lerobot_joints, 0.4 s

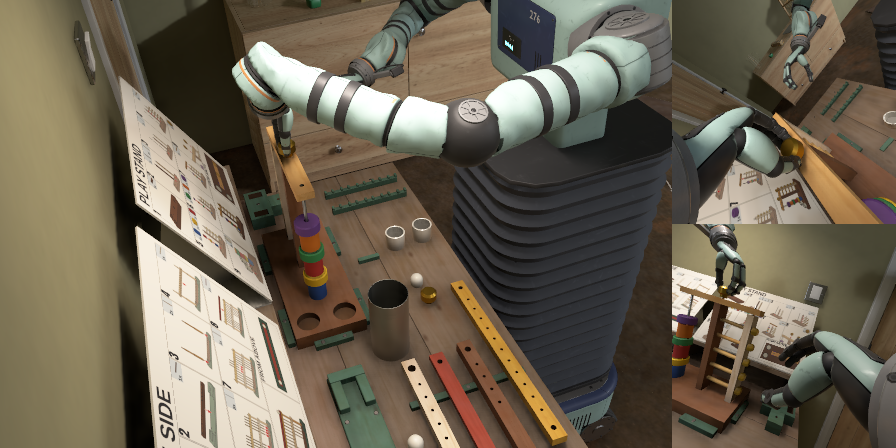R joints 9 60 -31 138 8 -47 102, 418 -165 210, 46 54 -71, 86 -8 50, 46, tips 12 10 105, 18 69 105, 4 68 105. L joints 83 33 -51 61 137 -100 -24, 550 40 308, 0 1 -100, 15 99 1, 18, tips 13 -24 104, 18 -56 105, 3 -54 105. Torso joints 306. Base. Camera 691 941 882, -18 -75 -64, -95 30 -9
{"right_j1.pos": 8.7, "right_j2.pos": 59.9, "right_j3.pos": -30.6, "right_j4.pos": 137.9, "right_j5.pos": 7.9, "right_j6.pos": -46.9, "right_j7.pos": 102.4, "right_grip.pos": 57, "right_thumb_x.pos": 12.4, "right_thumb_y.pos": 9.8, "right_thumb_z.pos": 104.6, "right_index_x.pos": 17.9, "right_index_y.pos": 68.5, "right_index_z.pos": 105.2, "right_middle_x.pos": 3.5, "right_middle_y.pos": 68.4, "right_middle_z.pos": 104.8, "left_j1.pos": 83.3, "left_j2.pos": 32.7, "left_j3.pos": -51.0, "left_j4.pos": 60.8, "left_j5.pos": 137.0, "left_j6.pos": -100.3, "left_j7.pos": -24.3, "left_grip.pos": 23, "left_thumb_x.pos": 12.9, "left_thumb_y.pos": -24.0, "left_thumb_z.pos": 104.2, "left_index_x.pos": 17.5, "left_index_y.pos": -55.9, "left_index_z.pos": 105.2, "left_middle_x.pos": 3.3, "left_middle_y.pos": -54.3, "left_middle_z.pos": 104.8, "t1.pos": 306.4, "forward.pos": 0.0, "left.pos": 0.0, "turn_left.pos": 0.0}

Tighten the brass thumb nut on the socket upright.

{"right_j1.pos": 8.7, "right_j2.pos": 59.8, "right_j3.pos": -30.6, "right_j4.pos": 137.9, "right_j5.pos": 7.9, "right_j6.pos": -46.9, "right_j7.pos": 102.4, "right_grip.pos": 57, "right_thumb_x.pos": 12.5, "right_thumb_y.pos": 9.3, "right_thumb_z.pos": 104.6, "right_index_x.pos": 17.6, "right_index_y.pos": 68.0, "right_index_z.pos": 105.2, "right_middle_x.pos": 3.5, "right_middle_y.pos": 68.4, "right_middle_z.pos": 104.8, "left_j1.pos": 83.6, "left_j2.pos": 32.7, "left_j3.pos": -51.1, "left_j4.pos": 60.7, "left_j5.pos": 137.2, "left_j6.pos": -100.6, "left_j7.pos": -23.9, "left_grip.pos": 4, "left_thumb_x.pos": 13.0, "left_thumb_y.pos": -33.4, "left_thumb_z.pos": 101.2, "left_index_x.pos": 17.0, "left_index_y.pos": -47.9, "left_index_z.pos": 102.4, "left_middle_x.pos": 3.4, "left_middle_y.pos": -53.1, "left_middle_z.pos": 104.0, "t1.pos": 306.4, "forward.pos": 0.1, "left.pos": -0.1, "turn_left.pos": 0.0}
